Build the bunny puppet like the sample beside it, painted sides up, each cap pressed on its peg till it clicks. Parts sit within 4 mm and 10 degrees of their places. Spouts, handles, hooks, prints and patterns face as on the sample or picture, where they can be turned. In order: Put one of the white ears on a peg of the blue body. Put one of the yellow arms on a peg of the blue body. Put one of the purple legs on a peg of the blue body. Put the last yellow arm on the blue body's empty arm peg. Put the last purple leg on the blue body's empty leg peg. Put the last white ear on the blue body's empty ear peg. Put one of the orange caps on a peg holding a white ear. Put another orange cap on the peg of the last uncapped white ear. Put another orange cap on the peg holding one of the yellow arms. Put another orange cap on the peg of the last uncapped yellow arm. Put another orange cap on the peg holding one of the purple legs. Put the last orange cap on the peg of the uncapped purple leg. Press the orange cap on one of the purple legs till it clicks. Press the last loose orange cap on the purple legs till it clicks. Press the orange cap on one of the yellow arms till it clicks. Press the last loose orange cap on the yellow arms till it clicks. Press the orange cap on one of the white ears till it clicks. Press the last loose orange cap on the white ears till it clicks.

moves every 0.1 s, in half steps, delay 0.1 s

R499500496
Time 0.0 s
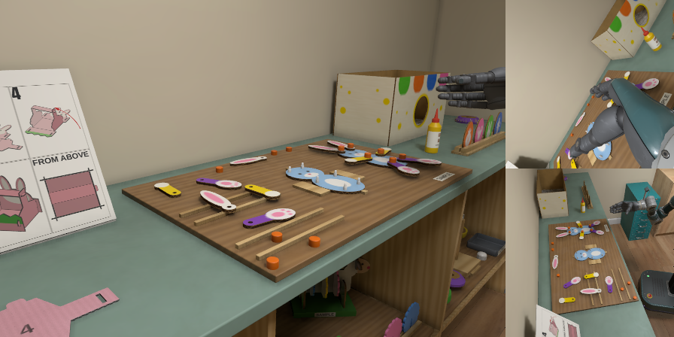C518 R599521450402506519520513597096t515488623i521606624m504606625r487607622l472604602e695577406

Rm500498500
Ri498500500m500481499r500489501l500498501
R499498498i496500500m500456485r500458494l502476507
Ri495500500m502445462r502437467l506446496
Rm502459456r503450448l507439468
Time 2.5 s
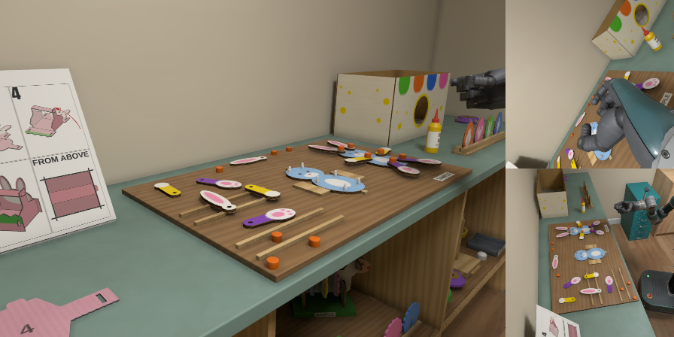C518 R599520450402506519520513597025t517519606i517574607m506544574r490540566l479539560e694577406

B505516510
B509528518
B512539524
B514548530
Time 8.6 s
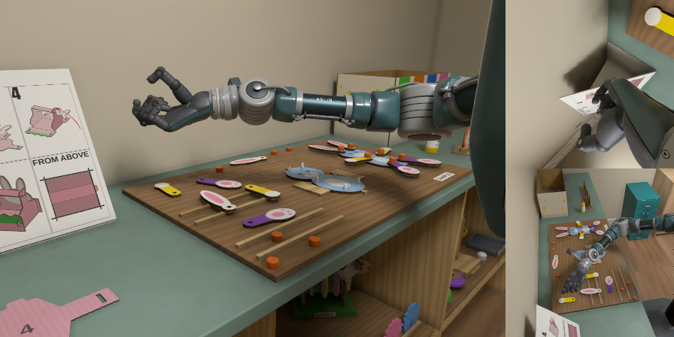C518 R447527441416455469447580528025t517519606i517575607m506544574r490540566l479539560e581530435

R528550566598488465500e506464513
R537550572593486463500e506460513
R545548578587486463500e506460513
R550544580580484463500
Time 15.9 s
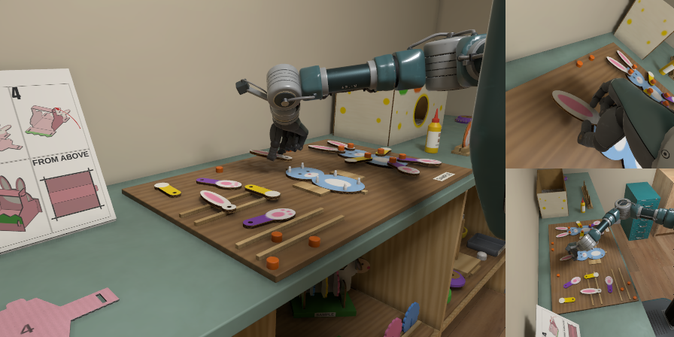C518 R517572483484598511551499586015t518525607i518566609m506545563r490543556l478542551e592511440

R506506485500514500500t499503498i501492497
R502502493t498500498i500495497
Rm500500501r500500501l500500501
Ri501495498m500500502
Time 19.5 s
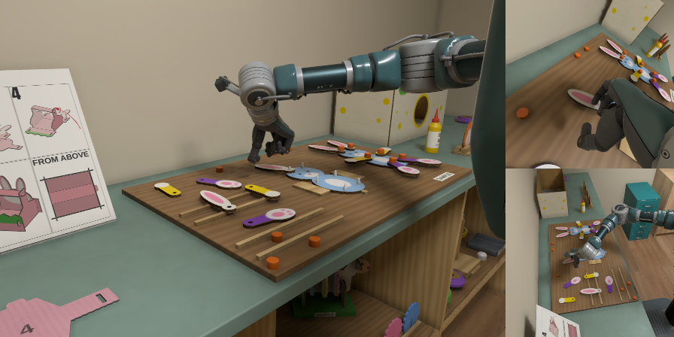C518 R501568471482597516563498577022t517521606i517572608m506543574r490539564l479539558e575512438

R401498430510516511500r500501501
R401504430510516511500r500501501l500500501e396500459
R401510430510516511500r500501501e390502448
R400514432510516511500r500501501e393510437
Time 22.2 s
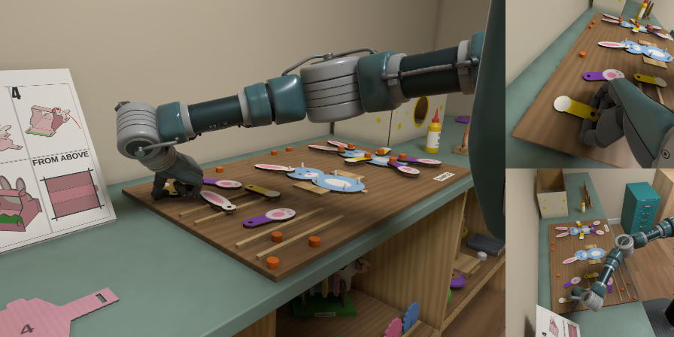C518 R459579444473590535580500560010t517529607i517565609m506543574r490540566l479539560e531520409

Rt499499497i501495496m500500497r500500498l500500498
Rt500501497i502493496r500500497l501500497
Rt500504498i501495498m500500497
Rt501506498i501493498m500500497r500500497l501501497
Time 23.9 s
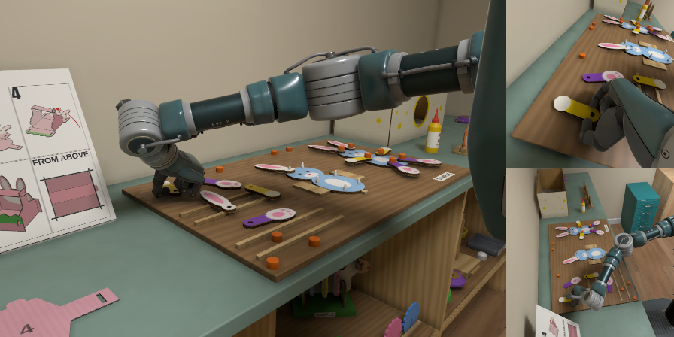C518 R460576445472590534578500563011t518529607i518564608m506545562r490542556l478542551e535518413

R566458514500470500500
R586464518500458500500
R596472517499452498500
R601480517499448498500e645478570
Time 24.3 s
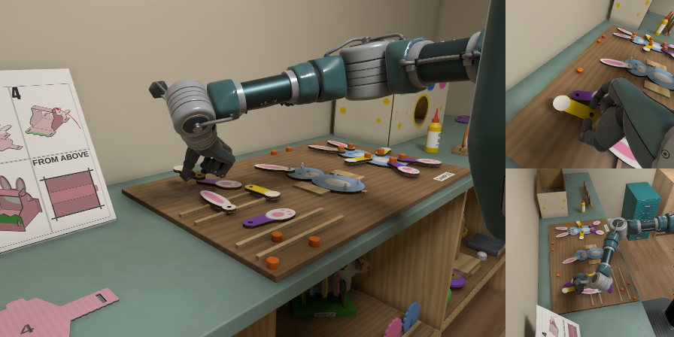C518 R479568449463590524554499584011t518529607i518564608m506545562r490542556l478542551e558512431

R598486516499446498500e650482553
R596490517500446500500
R594494515500448500500
R594500515499448498500
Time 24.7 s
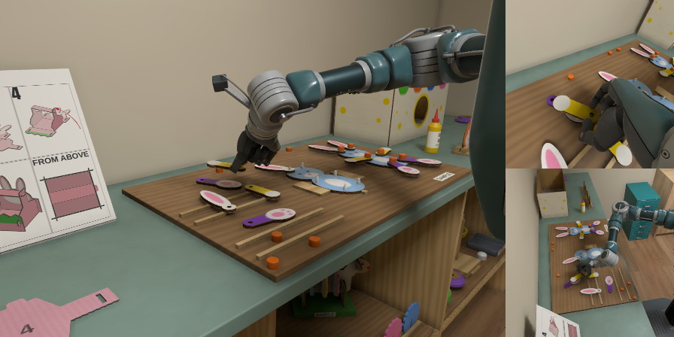C518 R499567452457590508517499598011t518529607i518564608m506545562r490542556l478542551e590508440

R594500517502446499500
R597504519502446499500
R599508518500448500500
R597514519500450500500
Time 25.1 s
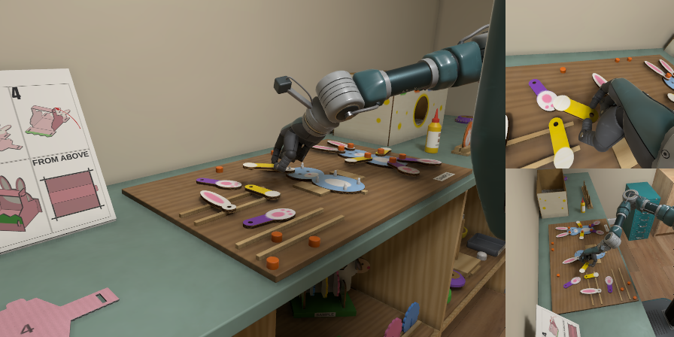C518 R517568455457590494484498599011t518529607i518564608m506545562r490542556l478542551e623506436

R594518517500452500500
R578520514500462500500
R556516511501474502500
R529510505501484502500
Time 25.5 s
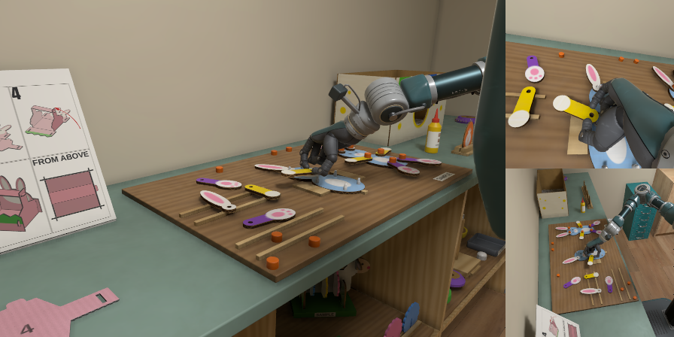C518 R534572458460590483457498590011t518529607i518564608m506545562r490542556l478542551e641505427

R511504501
hold
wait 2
R499502498
R499506498
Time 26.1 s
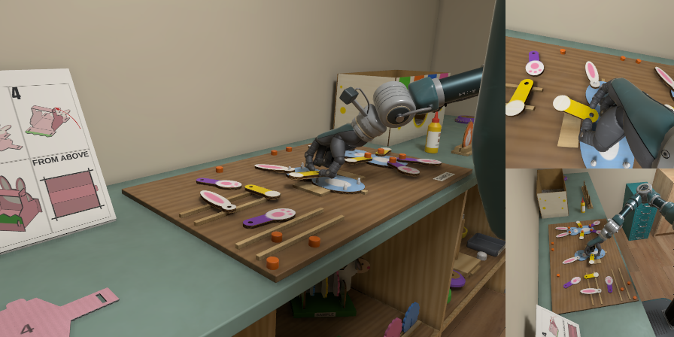C518 R535573459460590482455498589011t518529607i518564608m506545562r490542556l478542551e642505426

R499510498
R499512498
R499512498
R499510498
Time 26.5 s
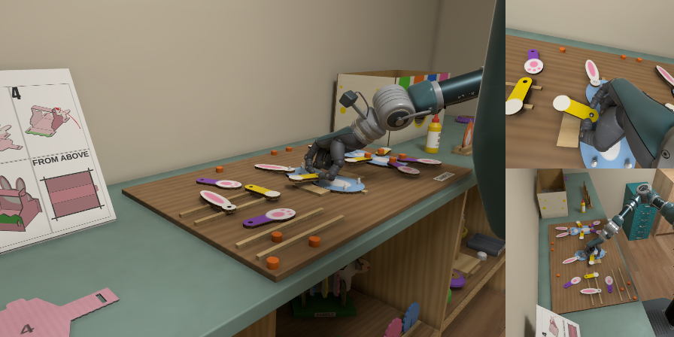C518 R535575459460590482455498589011t518529607i518564608m506545562r490542556l478542551e642505426

R499508496
R499510496
hold
hold
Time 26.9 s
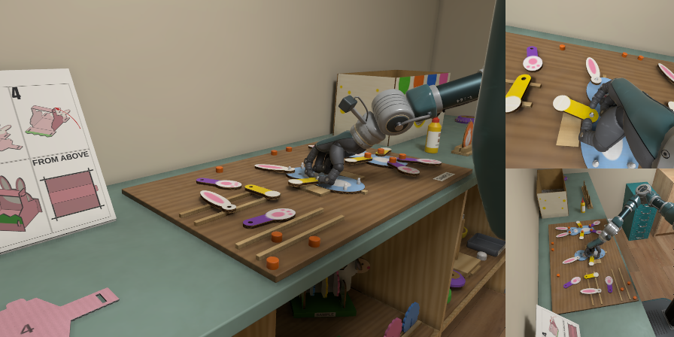C518 R535577459460590482455498589011t518529607i518564608m506545562r490542556l478542551e641506427

R501502497
Rt500503499i501494498r500501500
R501500497t500501500i500499500r500501500
Rt500499500i500501500r500499500
Rt500498500i500502500r500499500
Rt500497500i500503500
R499498498t499497500i499503500
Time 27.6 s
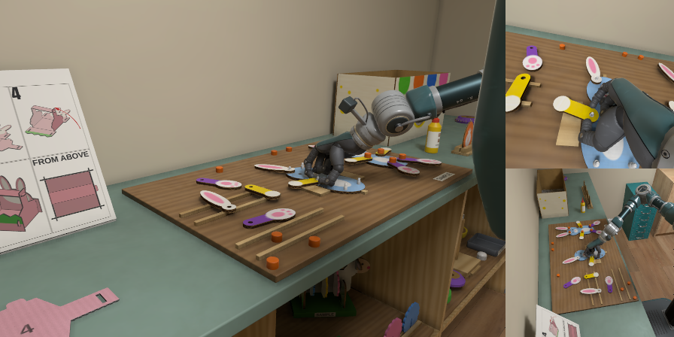C518 R535577459460590482455498589014t518527607i518566608m506545562r490542556l478542551e641506427

R499494496t499494500i499507500m500499503r500499502l500499501
R499490496m500499506r500499506l501497503
R495484497t499497500l500499503
R478472499500506500500i500501499m500500506l501498504
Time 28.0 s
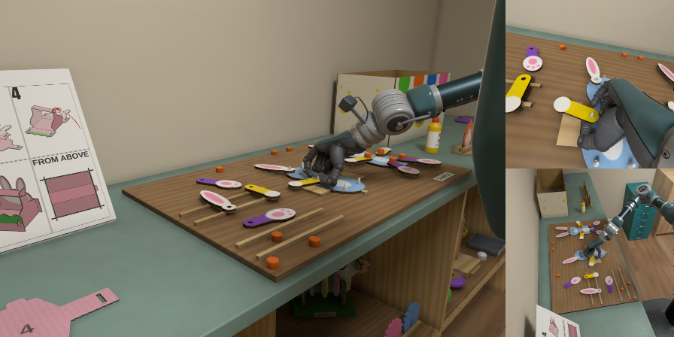C518 R535576459460590482455498589022t517521607i517572608m506544567r490541561l478540553e641505427

R453466499501514497500m500500506r500500502l500499505e462488525
R418466500501530496500r500500502e421492543
R391472502502544493500m500500503r500500502
R377484503502554493500r500500502l501500502
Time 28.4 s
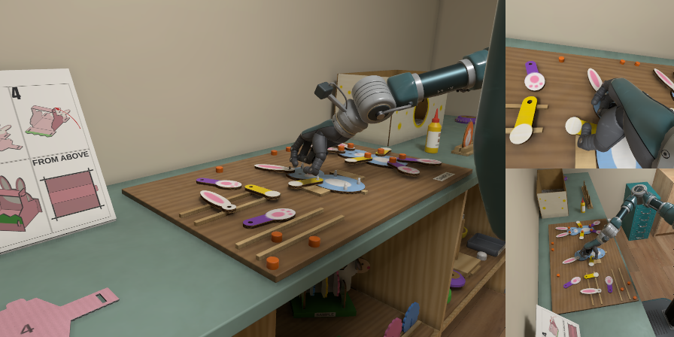C518 R520569460460591490473499596022t516521607i517572607m506544573r490541564l478539558e626504435

R374494502502558493500r500500502
R374502502500558494500
R376512501500558494500r500500501
R378520500500554494500
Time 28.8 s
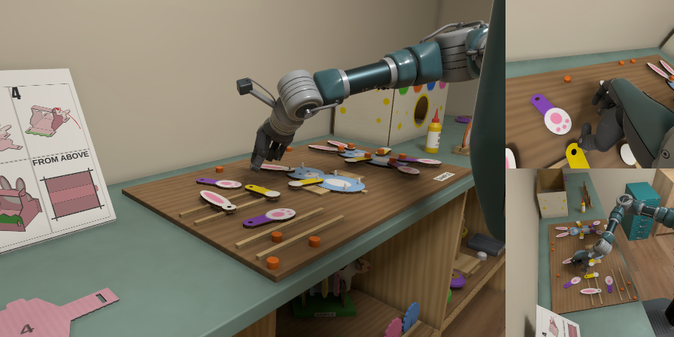C518 R494570462463593506514499599022t516521607i517572607m506544574r490541565l479539560e588507440

R390526498499546496500
R420526499499534496500
R451522499501522497500
R478512499
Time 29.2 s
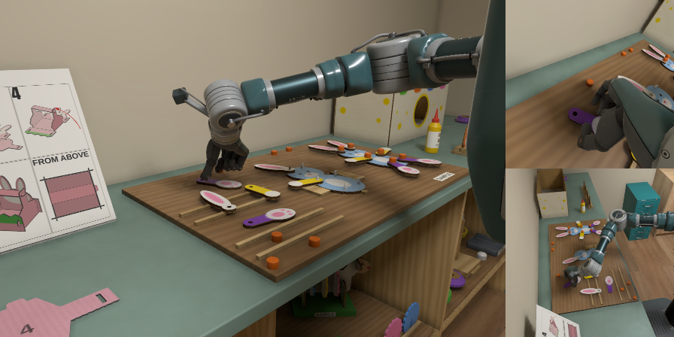C518 R476575462469594514540500592022t516521607i517572607m506544574r490541566l479539560e562512433

hold
R502498499500500500500
hold
R499498498
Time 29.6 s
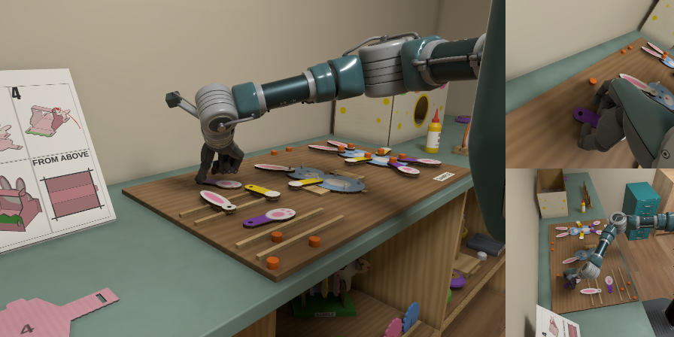C518 R475576462469594514541499591022t516521607i517572607m506544574r490541566l479539560e561513433

hold
hold
R499498496
hold
hold
R499498498
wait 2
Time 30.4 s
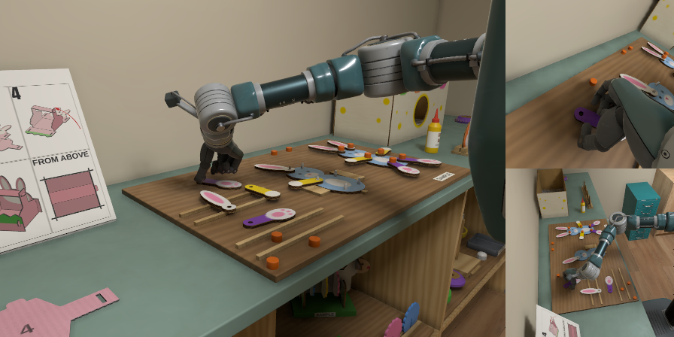C518 R475576462469594514541499591022t516521607i517572607m506544574r490541566l479539560e560512432

R499504498
R499510498
R499516496
R499516496
R501512496
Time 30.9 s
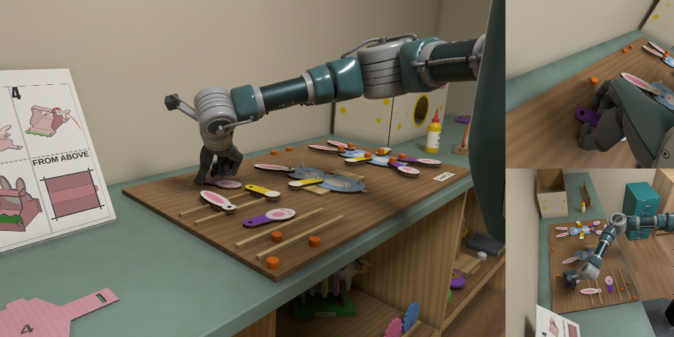C518 R475578462469594514541499591022t516521607i517572607m506544574r490541566l479539560e560514432

R501504497
hold
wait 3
R502500499
hold
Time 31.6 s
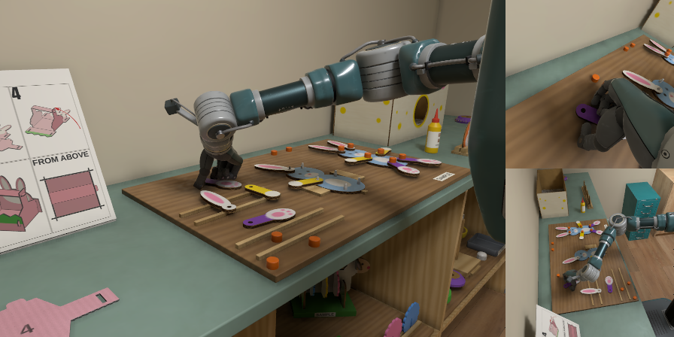C518 R475579462469594514541499591022t517521607i517572607m506544574r490541566l479539560e560514432

Rt500500499
Rt500501499
hold
Rt500501500i500499500
Rt501506500i501494500
Rt501511500i502488500
Rt500511500i501488500
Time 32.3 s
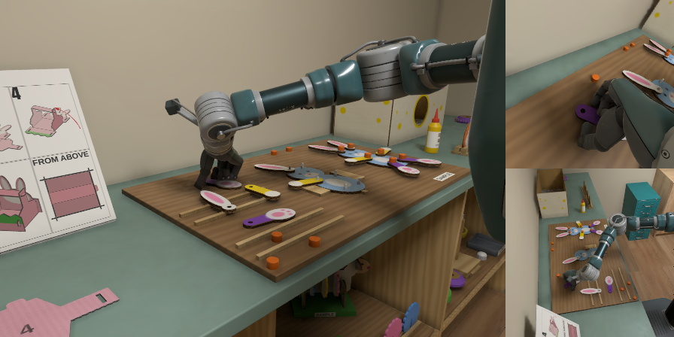C518 R475580463469594514541499591017t517525606i517568608m506544574r490541566l479539560e560514432

Rt500506501i500498500
Rt500498499i500499498
Rt500500497i501496496m500500497r500500498l500500498
Rt500502497i501493496r500500497
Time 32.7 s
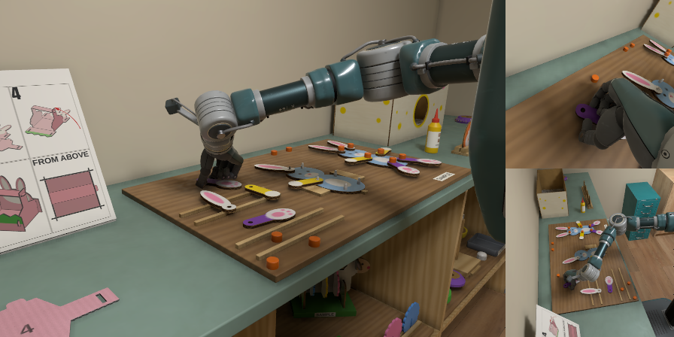C518 R475579463469594514541499591012t517527607i518565608m506544574r490541566l479539560e560514432

Rm500500497l501500497
Rt500506498i501493498m500500497r500500497
Rt500505498m500500497r500500497l501501497
Rm500500497
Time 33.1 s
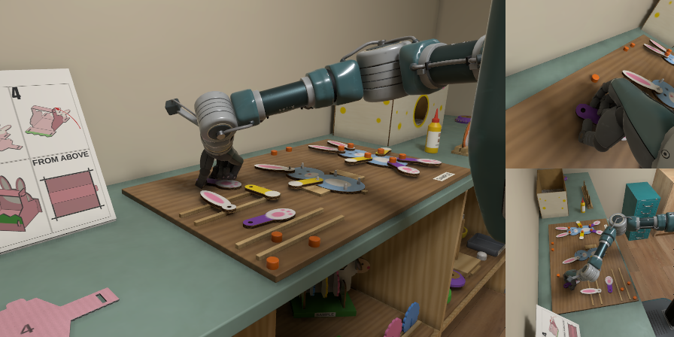C518 R475580462469594514541499591012t517528606i518565608m506544569r490540562l480539556e560514432

Rm500500497r500500497l500500498
Rm500500497l500500498
R507486496500502500500m500500497r499501497l500500498
R519470494500506500500
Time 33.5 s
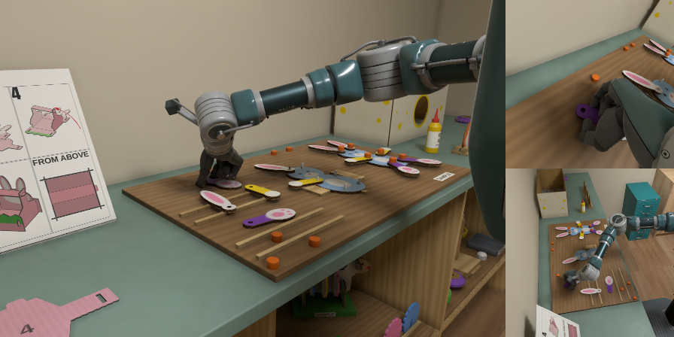C518 R475579462469594514541499591011t517528606i517565608m506544566r491540559l479539553e560514432

R544456487500514500500m500501498l500501498
R573452480500524500500
R594456473500532500500r500501499l500501499
R606468471500538500500
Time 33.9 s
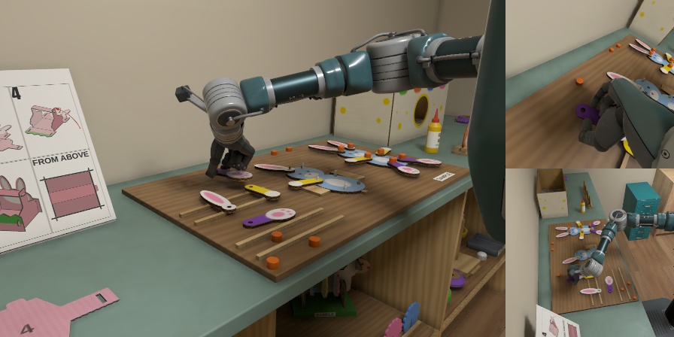C518 R486571460471594518552500585012t518528606i518565608m506545563r490541557l479540551e569509436

R610480470499540498500e556490515
R610488470499542498500r500501499l500501500e546470512
R610494470501542497500e544452511
R613498471501542497500
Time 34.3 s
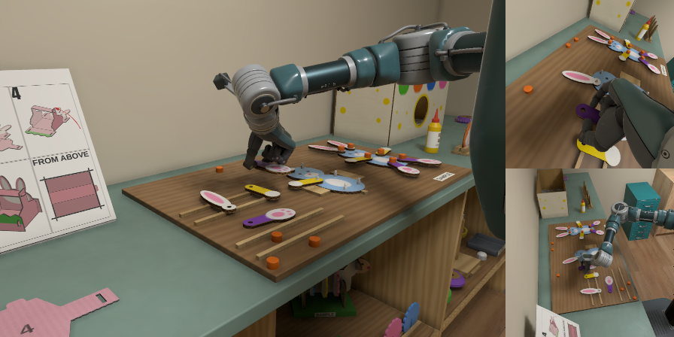C518 R512567454478594527577499564012t518528606i518565608m506545563r490543556l478542551e580504439

R613502471499542498500
R613508471497542499500
R611516472499540498500
R607520473499538498500
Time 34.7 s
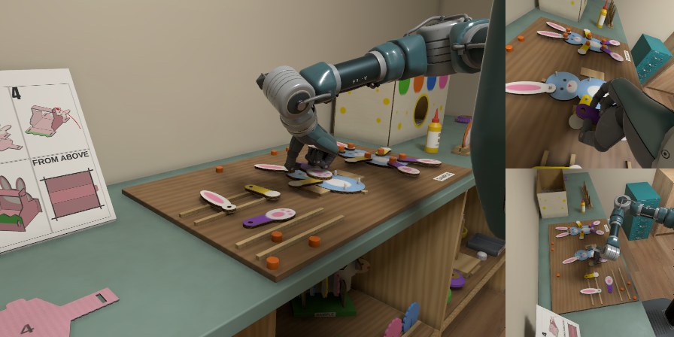C518 R533568449486594531590500543012t518528606i518565608m506545563r490543556l478542551e594505440

R589522475499530498500
R565520481500520500500
R536514488500510500500
R513506496
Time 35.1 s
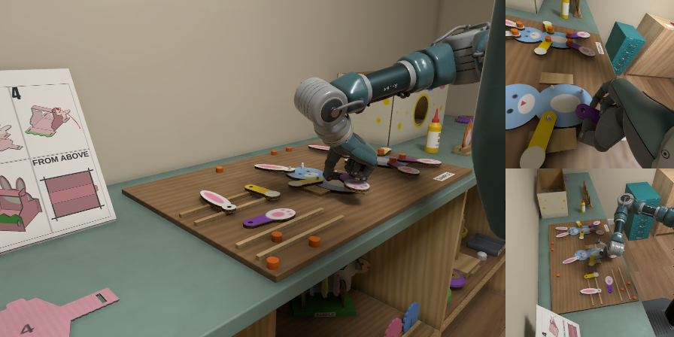C518 R550572445492594533597500525012t518528606i517565608m506545563r490543556l478542551e604508440

R501500497499502498500
hold
hold
R499502496500498500500e498492501
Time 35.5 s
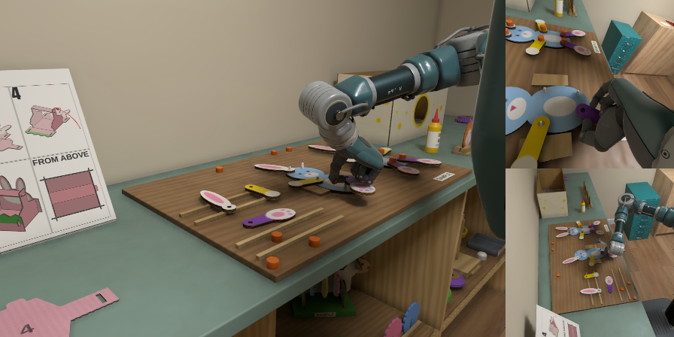C518 R551573445493594533597499524012t518528606i517565608m506545563r490543556l478542551e604508440

R498506494e496490501
R498508494500498500500e496492501
R499510496e492492501
R499510498e496490501
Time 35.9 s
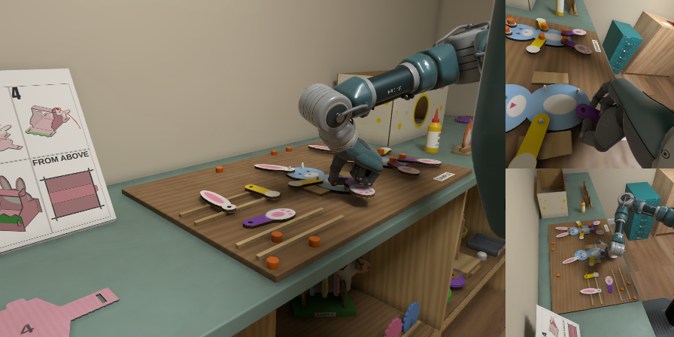C518 R550574445493594533597499525012t518528606i518565608m506545563r490543556l478542551e602506440

R499510498e496490501
R501510497e496488501
R501510497e492488501
R499508498e492490501
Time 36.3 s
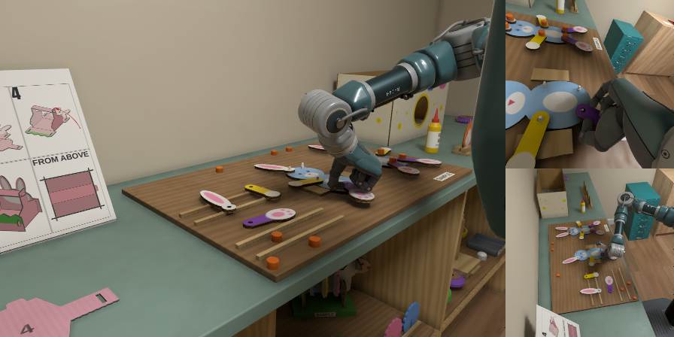C518 R551576445492594533597499525012t518528606i518565608m506545563r490543556l478542551e601503440

R499510498e492492501
R501506497e498496501
hold
hold
